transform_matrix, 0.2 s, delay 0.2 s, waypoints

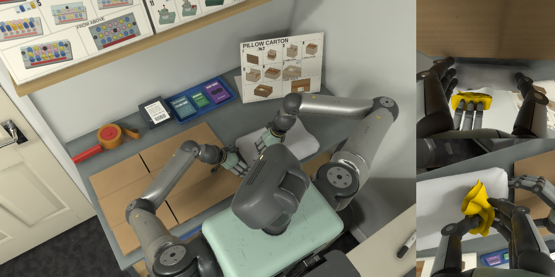R 404 -297 105, 9 12 -99, 12 98 13, 11, tips 0 -12 143, 23 11 146, 0 16 146, -23 10 145. L 441 -214 39, -6 -71 -71, 100 -8 -1, 110, tips 0 65 145, 23 -63 147, 0 -63 147, -23 -62 147. Camera -99 259 1258, 49 -27 -83, -48 -88 1
right matrix: -0.989 0.123 0.087 0.404 0.133 0.984 0.118 -0.297 -0.071 0.129 -0.989 0.105; gripper: 0.011; thumb: 0.000 -0.012 0.143; index: 0.023 0.011 0.146; middle: 0.000 0.016 0.146; ring: -0.023 0.010 0.145
left matrix: 0.053 0.997 -0.064 0.441 0.703 -0.083 -0.706 -0.214 -0.709 -0.008 -0.705 0.039; gripper: 0.110; thumb: 0.000 0.065 0.145; index: 0.023 -0.063 0.147; middle: 0.000 -0.063 0.147; ring: -0.023 -0.062 0.147

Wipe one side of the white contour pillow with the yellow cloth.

right matrix: -0.996 0.040 0.082 0.401 0.050 0.991 0.121 -0.294 -0.077 0.124 -0.989 0.076; gripper: 0.000; thumb: 0.000 0.007 0.133; index: 0.023 0.001 0.141; middle: 0.000 0.003 0.142; ring: -0.023 0.001 0.141
left matrix: 0.053 0.997 -0.061 0.442 0.704 -0.081 -0.706 -0.214 -0.708 -0.005 -0.706 0.039; gripper: 0.109
